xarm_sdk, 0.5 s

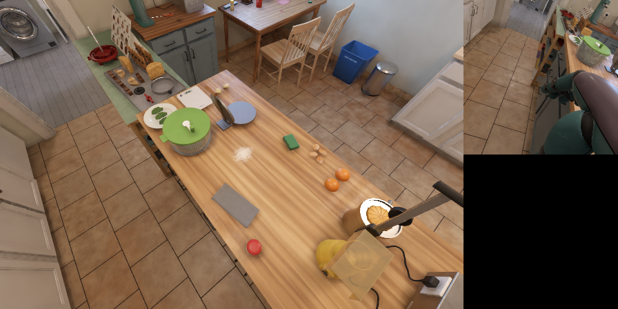R 378 -100 1252, 18 28 -94, 97 9 21, 96, tips 15 -12 123, 21 106 124, 4 106 125, -13 107 122, -28 104 102. Base. Camera 743 -280 1852, 48 -21 -85, -42 -91 -2
arm.set_servo_cartesian([378.0, -100.3, 1252.3, 167.5, -14.7, 98.3])
arm.set_gripper_position(850)
arm.move_thumb(15.0, -12.0, 123.1)
arm.move_index(21.1, 105.6, 124.2)
arm.move_middle(4.0, 106.3, 125.3)
arm.move_ring(-12.5, 106.7, 121.6)
arm.move_little(-28.1, 104.4, 102.2)
base.move(0.0, 0.0, 0.0)

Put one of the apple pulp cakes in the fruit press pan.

arm.set_servo_cartesian([378.5, -100.7, 1252.1, 167.5, -14.7, 98.3])
arm.move_thumb(14.9, -12.0, 123.1)
base.move(145.2, 36.5, -1.3)
